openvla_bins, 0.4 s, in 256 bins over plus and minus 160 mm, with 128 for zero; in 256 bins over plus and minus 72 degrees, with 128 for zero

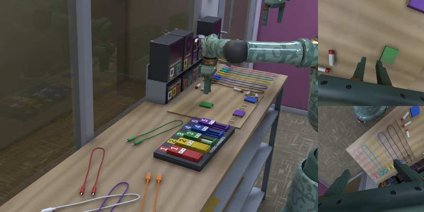R 556 -414 2106, -4 92 40, -76 23 -61, 110. L 214 -71 1906, -4 92 39, -34 36 -87, 26. Base. Camera 1555, 4 -91 -40

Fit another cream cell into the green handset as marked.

128 128 128 128 128 128 255 135 103 199 128 125 126 60 128 128 128
